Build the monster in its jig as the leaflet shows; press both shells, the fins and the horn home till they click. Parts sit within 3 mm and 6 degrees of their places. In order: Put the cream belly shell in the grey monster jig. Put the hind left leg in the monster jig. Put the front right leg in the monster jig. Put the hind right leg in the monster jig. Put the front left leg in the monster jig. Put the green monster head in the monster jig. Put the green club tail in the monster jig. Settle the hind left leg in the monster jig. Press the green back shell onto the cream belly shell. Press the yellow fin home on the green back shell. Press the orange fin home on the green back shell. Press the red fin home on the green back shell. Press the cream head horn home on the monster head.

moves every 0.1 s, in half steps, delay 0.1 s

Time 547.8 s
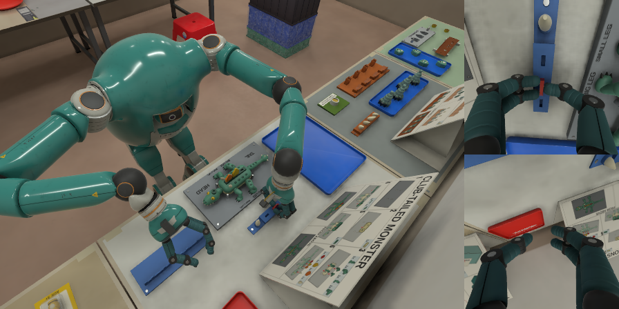C552 R487662300564565459572468562029t500477646i512523646m488522646e375627318 L541691343503600497434504575003t500511630i512491631m488490631e549637419

Lt500497497i500503498m500503498
Lt500492494i500506496m500506496
Lt500488491i500509494m500509494
L500498500t500489493
L500490500t500489493i500509495m500509495
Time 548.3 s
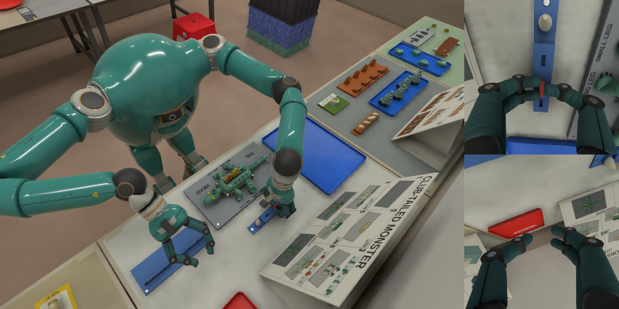C552 R487662300564565459572468562029t500477646i512523646m488522646e375627318 L541691343503600497434504575001t500510628i512492630m488492630e549637419

L500480500
L497474503
L491468509
L479462523
L463458538
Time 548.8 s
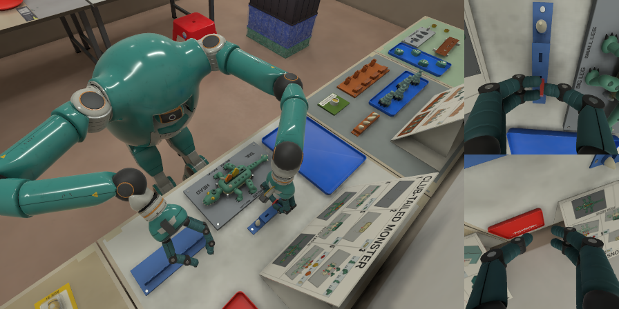C552 R487662300564565459572468562029t500477646i512523646m488522646e375627318 L539683345503600496434504575001t500510628i512492630m488492630e550633421

L449460556503500499500
L440468565
L436478570e522484534
L433484571
L437490566
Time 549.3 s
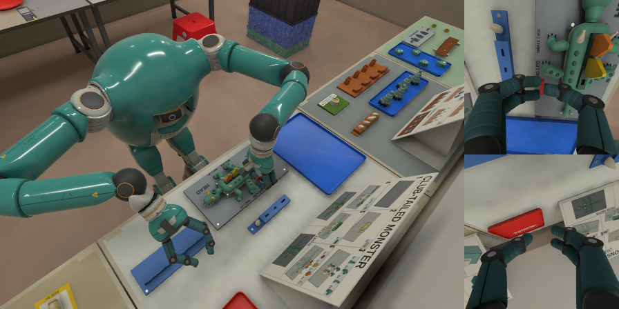C552 R487662300564565459572468562029t500477646i512523646m488522646e375627318 L523675362503600497434505575001t500509628i512492630m488492630e556628429

L446496557
L465504539
L482512520501500503500
L492512507
hold
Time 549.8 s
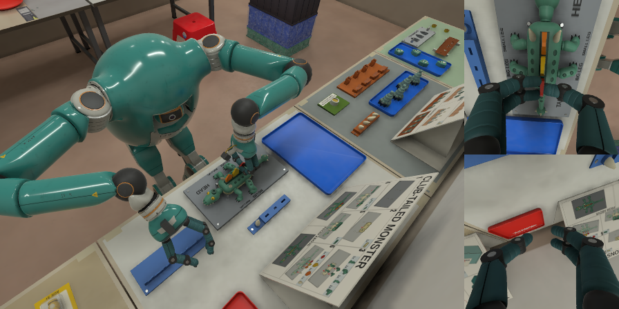C552 R487662300564565459572468562029t500477646i512523646m488522646e375627318 L514676371502600497434504575001t500509628i512492630m488492630e558629432

hold
hold
L501502498501500503500
L501504498500498504500
L499508497500498504500
L499510497
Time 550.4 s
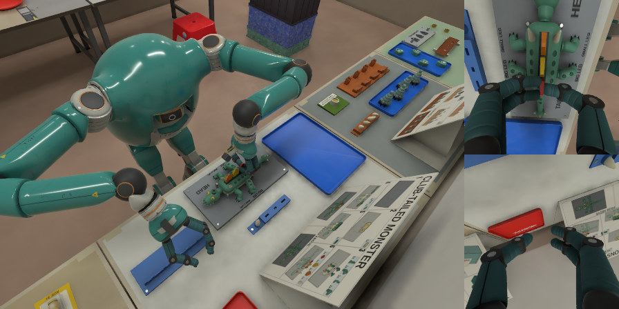C552 R487662300564565459572468562029t500477646i512523646m488522646e375627318 L514677371500600497433502574001t500509628i512492630m488492630e558630432

L499512497501500503500
L498514499
L500510500
hold
hold
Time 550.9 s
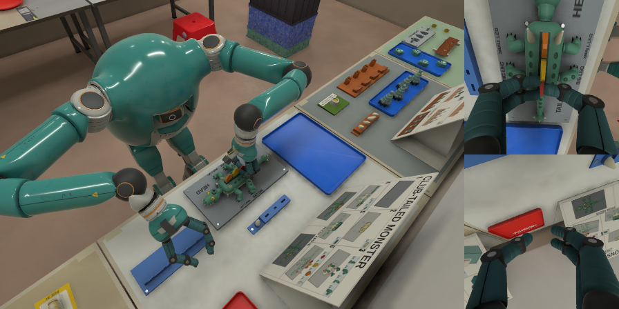C552 R487662300564565459572468562029t500477646i512523646m488522646e375627318 L514679371499600498433501574001t500509628i512492630m488492630e558632432

L500508500
L500514500
L500518500
L500524500500498500500t500490495i500510495
L501528503
L499528502t500489494
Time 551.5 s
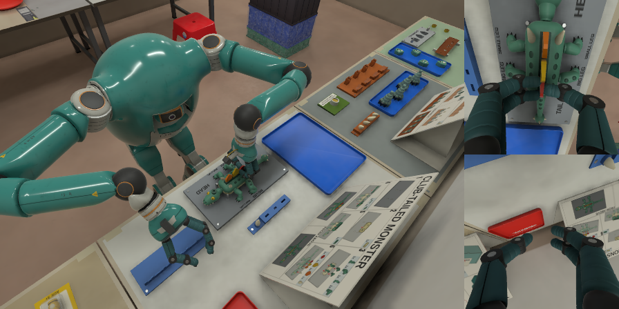C552 R487662300564565459572468562029t500477646i512523646m488522646e375627318 L514680371499600497432502574001t500510628i512492629m488492629e558632432

L499528502
hold
L501514503
L499504502
L499494502
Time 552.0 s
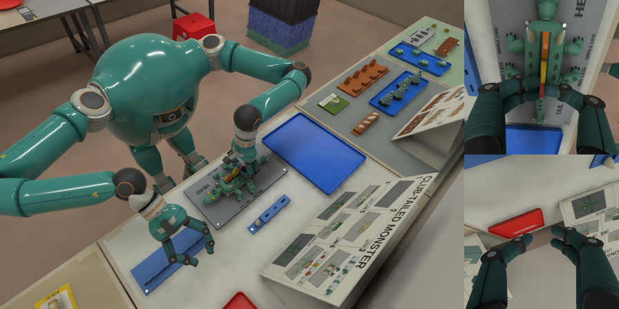C552 R487662300564565459572468562029t500477646i512523646m488522646e375627318 L514681371499600497432502574001t500510627i512491629m488491629e558633433

L500488500
L500488500
hold
hold
L499496502t500492494i500508495m500508495
L499498502t500497498i500503498m500503498
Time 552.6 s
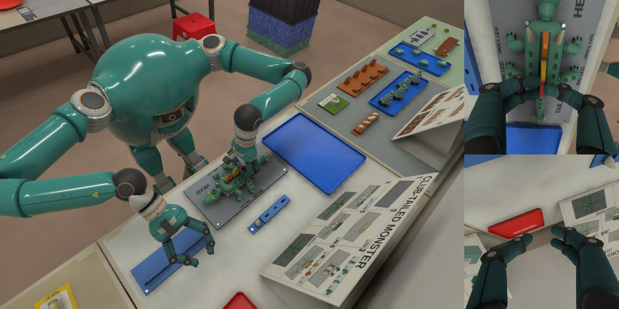C552 R487662300564565459572468562029t500477646i512523646m488522646e375627318 L514680371499600497432501574001t500509629i512492631m488491630e558632432

Lt500501500i500499500m500499500
L499494502t500502500i500498500m500498500
L501482503t500503500i500497500m500497500
L501466498t500504499i500496499m500496499
L506450481t500508500i500492500m500492500
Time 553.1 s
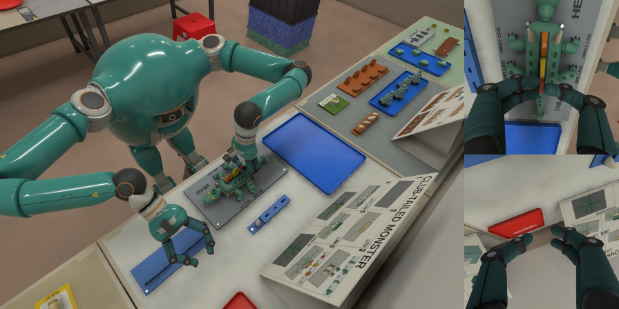C552 R487662300564565459572468562029t500477646i512523646m488522646e375627318 L514677371499600497432501573006t500512629i512489631m488488631e558631433

L510440458501502498500i500493500
L517448433
L522464411
L527486400499500497500
L528506399
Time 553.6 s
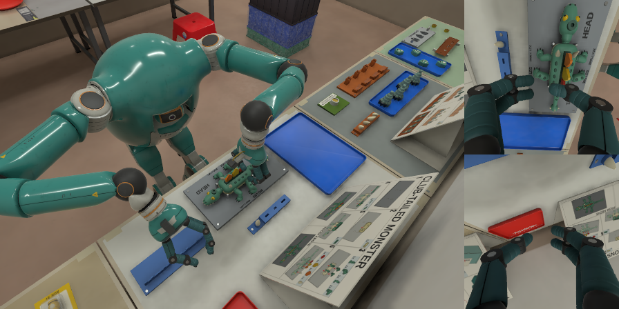C552 R487662300564565459572469562029t500477646i512523646m488522646e375627318 L519665352500600498433501574021t500519629i512481631m488481631e548624420

L526532404497502497500
L523554414498502495500
L520570432
L514576454
L510564474
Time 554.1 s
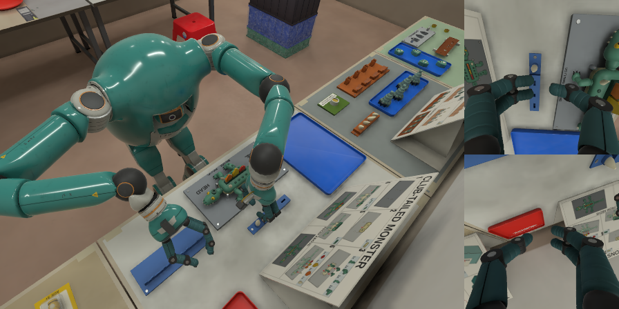C552 R487662300564565459572469562029t500477646i512523646m488522646e375627318 L525679332502600498433503575021t500519629i512481631m488481631e535629407

L504544486
L500524496
hold
hold
hold
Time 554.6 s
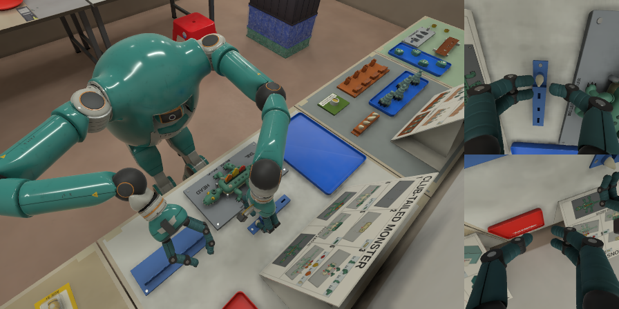C552 R487662300564565459572468562029t500477646i512523646m488522646e375627318 L525685331502600498434503575021t500519629i512481631m488481631e534632406

L501514498
L501526498
L501530498
L500524500
L500514500
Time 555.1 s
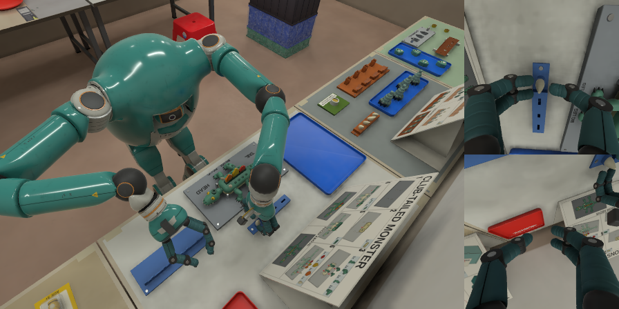C552 R487662300564565459572468562029t500477646i512523646m488522646e375627318 L526690330502600498434503575021t500519629i512481631m488481631e534635406

hold
L500500500
hold
Lt500495500i500505500m500505500
Lt500494500
Li500505500m500505500
Lt500497500i500505500m500505500
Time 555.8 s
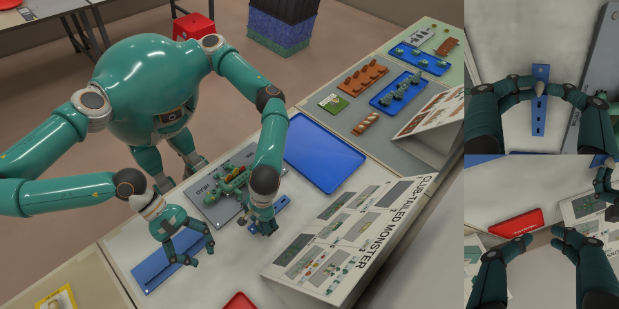C552 R487662300564565459572468562029t500477646i512523646m488522646e375627318 L525691330502600497434504575013t500515629i512485631m488485631e534636406

Lt500498500i500505500m500505500
Lt500497500i500505500m500505500
Lt500497500i500506500m500505500
Lt500499500i500506500m500501500
Lt500500499i500501499m500501499
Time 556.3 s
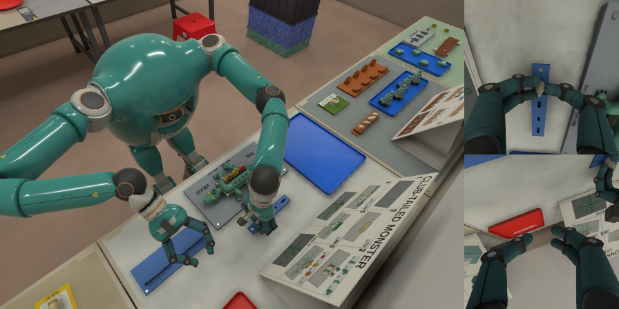C552 R487662300564565459572468562029t500477646i512523646m488522646e375627318 L526691330502600497434504575004t500512630i512491631m488490632e534636406

Lt500497497i500502497m500504497
Lt500493495i500504496m500506496
hold
L500498500t500494497i500504498m500506497
L500490500
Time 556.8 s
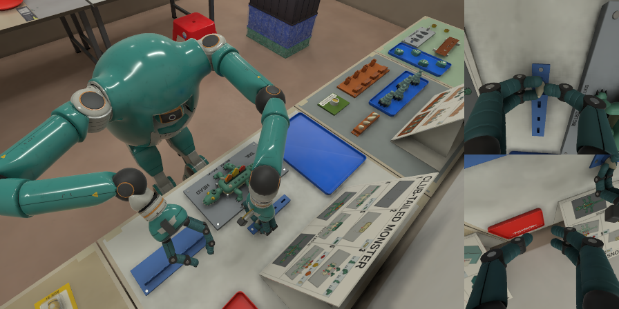C552 R487662300564565459572468562029t500477646i512523646m488522646e375627318 L526691330502600497434504575002t500511628i512493629m488490631e534636406

L500478500m500507497
L497466503500502500500t500494497i500504499
L490456507500504500500m500508496
L477444516500512500500t500493497
L463434525500520500500i500504499
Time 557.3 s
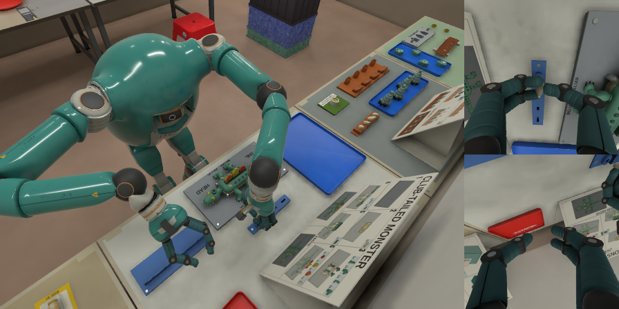C552 R487662300564565459572468562029t500477646i512523646m488522646e375627318 L524683331502600497435504576001t500510629i512494629m488491631e535632406

L449442536502528501500t500494497i500503499
L439456543502532501500t500494496i500505497
L434474545500534500500
L431486546500534500500t500493495
L431498546502534501500t500494496i500504498
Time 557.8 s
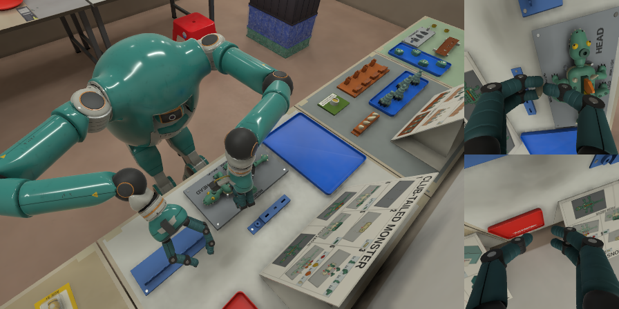C552 R487662300564565459572468562029t500477646i512523646m488522646e375627318 L507670343502600496462504592000t500510629i512494630m488491631e539626410

L435508543502534501500t500493496i500505498
L441518539502530501500t500492495i500506497m500508495
L450524532502526501500t500494496i500504498m500506496
L469528521502518501500
L485528509500510500500
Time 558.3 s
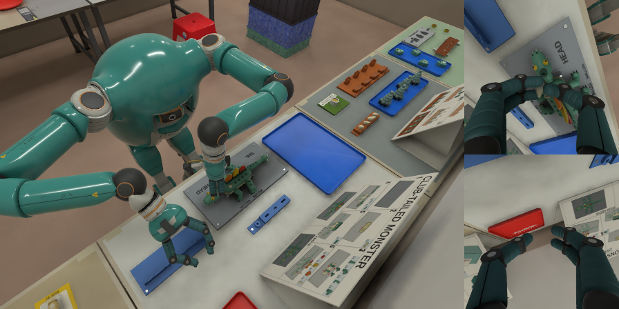C552 R487662300564565459572468562029t500477646i512523646m488522646e375627318 L493674352501600496486504599000t500510629i512494630m488492631e540628411

L495518502
hold
hold
L500502500503500499500
L500504500
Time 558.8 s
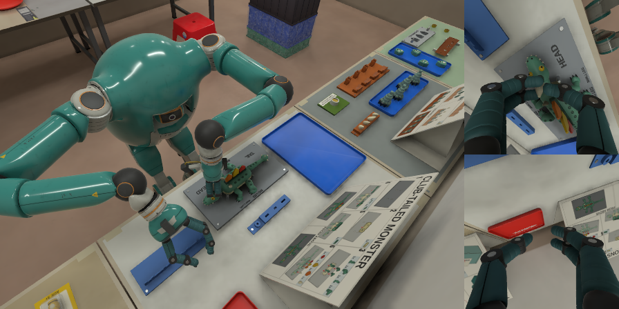C552 R487662300564565459572468562029t500477646i512523646m488522646e375627318 L492677353501600497488504599000t500510629i512494630m488492631e540630410

L499504497503500497500
L499504497502500496500
L498502499502500496500
L498504499502500496500
L500504500
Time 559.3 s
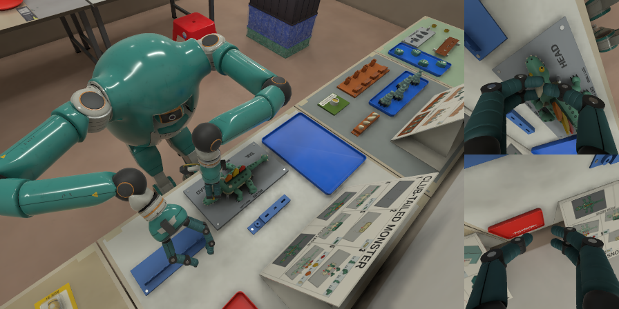C552 R487662300564565459572468562029t500477646i512523646m488522646e375627318 L491678352504600499488502599000t500510629i512494630m488492631e538630409

L502506501
L504506500
L504508500
Lt500493496i500505498m500507496
L502510501t500492495i500506498m500508496
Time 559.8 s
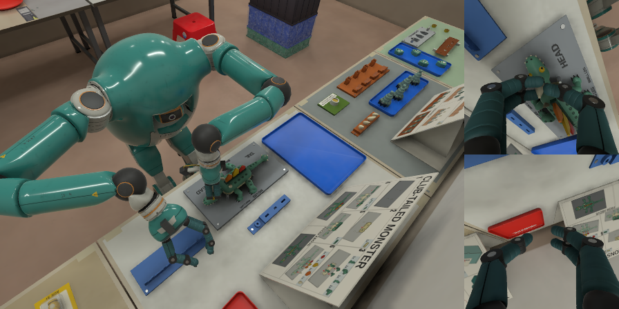C552 R487662300564565459572468562029t500477646i512523646m488522646e375627318 L492679352504600499489502599000t500510629i512494629m488492630e538630409

hold
L502512501
hold
hold
L500502500
L499494502500500500500
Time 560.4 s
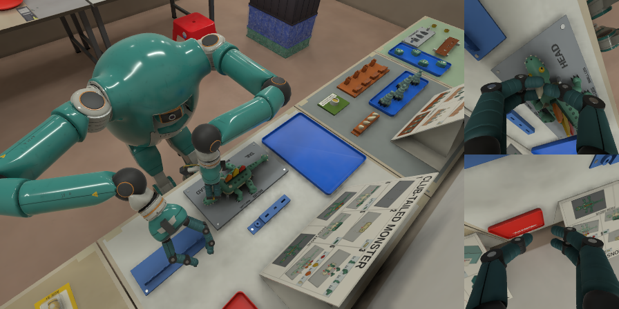C552 R487662300564565459572468562029t500477646i512523646m488522646e375627318 L492679352504600499489502599000t500510628i512495629m488492630e538630409

L501494503
Lt500494497i500503498m500506497
L499498502
hold
hold
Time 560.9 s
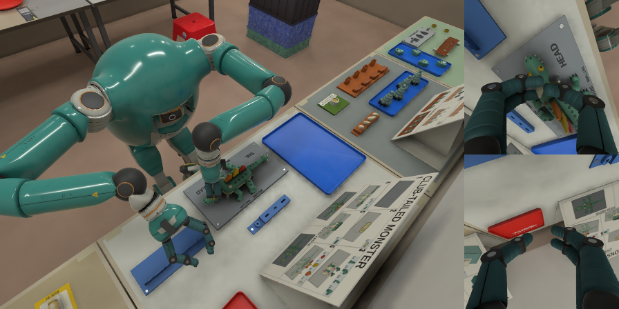C552 R487662300564565459572468562029t500477646i512523646m488522646e375627318 L492678353504600499489502599000t500510629i512495629m488492631e538630409

hold
L499500497501500498500
L499500497503500497500
L499500497503500497500
L499500497503500497500
L496500498503500497500
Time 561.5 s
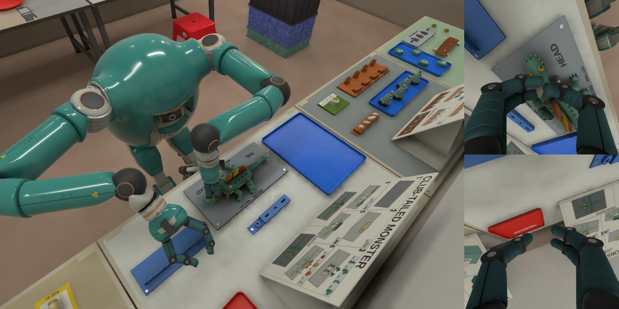C552 R487662300564565459572468562029t500477646i512523646m488522646e375627318 L492678352506600501488500599000t500510629i512495629m488492631e536629408

L496500498503500497500
L501502498
L504506500
L504508500
L504506502
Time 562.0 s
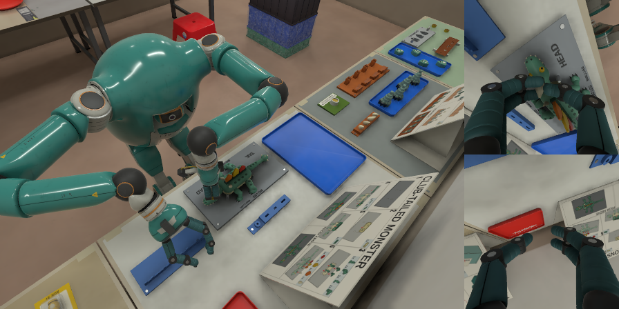C552 R487662300564565459572468562029t500477646i512523646m488522646e375627318 L491679352507600503488498599000t500510629i512495629m488492631e535629407

L502506501t500494496i500504498
L502508501t500493496i500505498m500507496
L500508500t500492495
L498508499i500506498m500508496
hold
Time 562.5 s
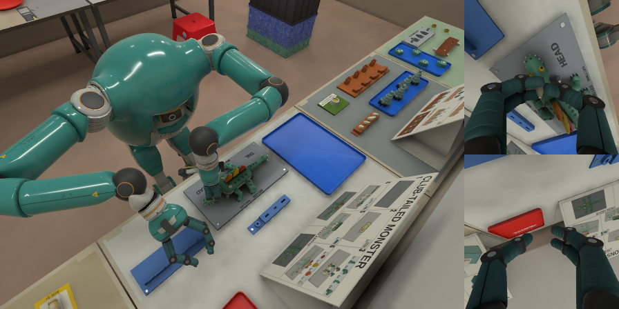C552 R487662300564565459572468562029t500477646i512523646m488522646e375627318 L492679352507600502488499599000t500510629i512495629m488492631e536629407

hold
L499500502
L499492502
L499492502
Lt500494497i500503499m500505497
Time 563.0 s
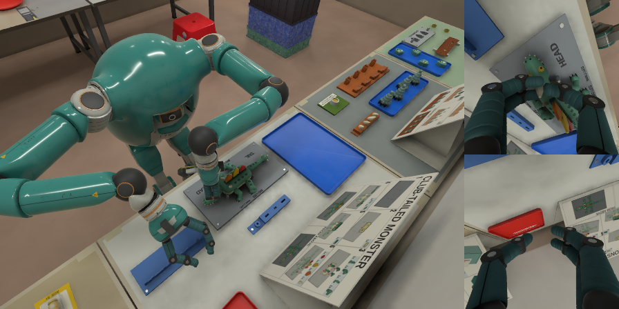C552 R487662300564565459572468562029t500477646i512523646m488522646e375627318 L491678352507600502488498599000t500510629i512495629m488492631e536629407

Li500503498
hold
Lt500494496
L501502498
L502504496501500498500
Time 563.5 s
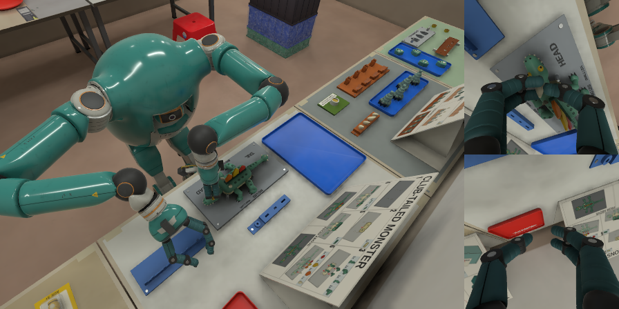C552 R487662300564565459572468562029t500477646i512523646m488522646e375627318 L491678353507600502488498599000t500510629i512495629m488492631e536629407

L503506499
L502506501
L504508502
L504506500
L503504499
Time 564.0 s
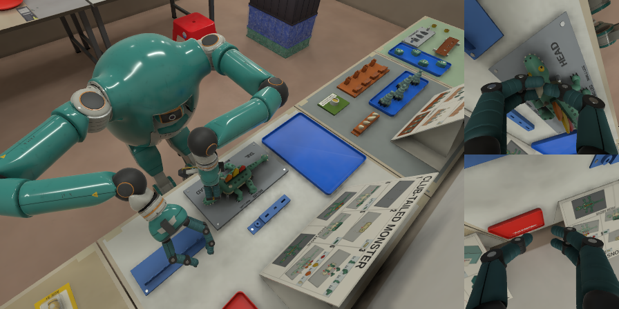C552 R487662300564565459572468562029t500477646i512523646m488522646e375627318 L492679352508600503488498599000t500510629i512495629m488492631e536629407

L500504500
L500504500
L498504499
hold
Lt500493496i500504498m500506496
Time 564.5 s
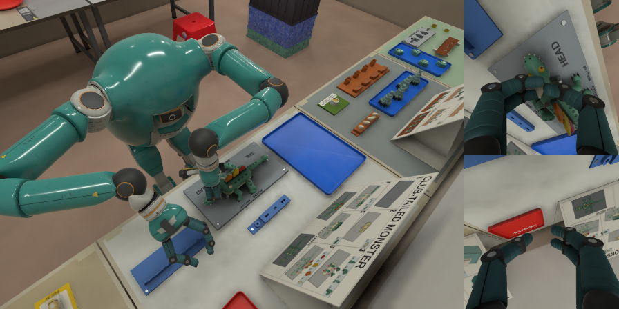C552 R487662300564565459572468562029t500477646i512523646m488522646e375627318 L492680352508600503488498599000t500510629i512495629m488492631e536630407

Li500505498m500507496
Lt500492495m500508496
hold
L500502500500498500500
L500504500501496503500i500506497
L500510500
L500518500
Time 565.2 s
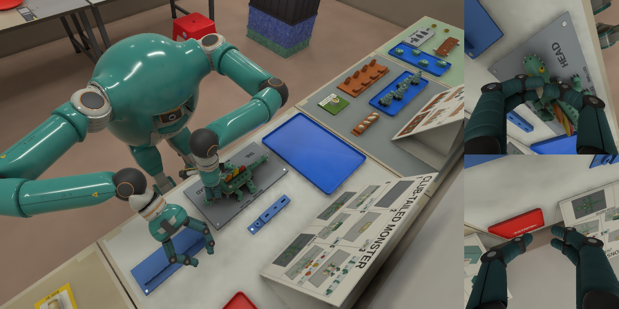C552 R487662300564565459572468562029t500477646i512523646m488522646e375627318 L492680352507600503487498599000t500510629i512495629m488492631e536630407

L500524500
L500528500
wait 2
L500516500
L499506502
L499498502
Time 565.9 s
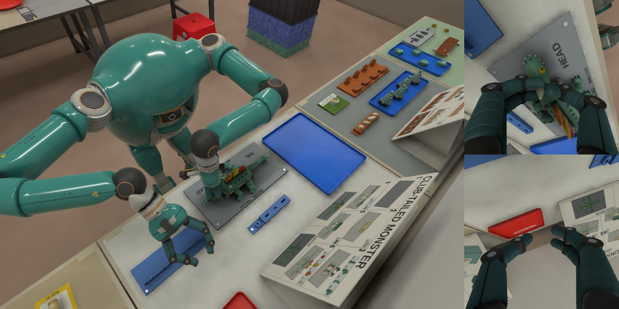C552 R487662300564565459572468562029t500477646i512523646m488522646e375627318 L492681352507600503487498599000t500511628i512496627m488493629e536630407

L500494500
L500494500
Lt500494497i500503499m500505497
hold
L500498500
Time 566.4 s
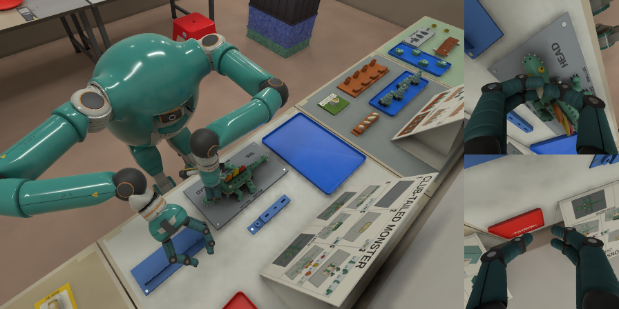C552 R487662300564565459572468562029t500477646i512523646m488522646e375627318 L492680352507600503487498599000t500510629i512495629m488493631e536630407

hold
hold
hold
L500500500t500496497i500502499m500504497
L499502502t500497498i500501500m500503498
L499504502t500498499m500502498
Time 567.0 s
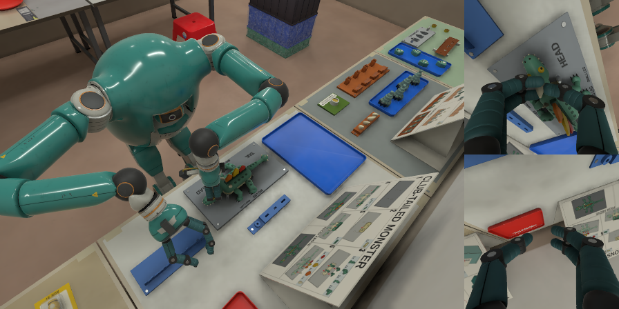C552 R487662300564565459572468562029t500477646i512523646m488522646e375627318 L492680352507600503487498599000t500510629i512495629m488492631e536630407

L500506500i500500501m500502499
L500506500t500499499
hold
hold
hold
